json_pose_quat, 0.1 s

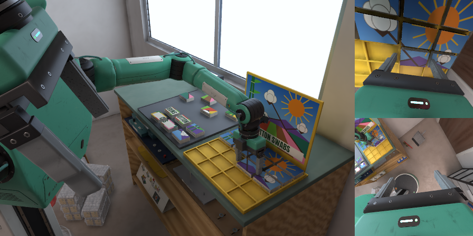R 408 -298 520, 35 19 -92, 30 -95 -8, 110. L 647 247 36, 7 -8 -99, 63 -77 10, 90. Base. Camera 537 -505 673, -15 84 -51, 99 15 -5
{"right": {"position": [0.408, -0.298, 0.520], "rotation": [0.071, -0.969, -0.143, -0.189], "gripper": 0.110}, "left": {"position": [0.647, 0.247, 0.036], "rotation": [0.048, 0.941, 0.336, 0.019], "gripper": 0.090}, "base": [0.000, 0.000, 0.000]}

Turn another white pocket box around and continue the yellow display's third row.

{"right": {"position": [0.409, -0.298, 0.520]}, "left": {"position": [0.645, 0.249, 0.052], "rotation": [0.048, 0.936, 0.348, 0.019]}}
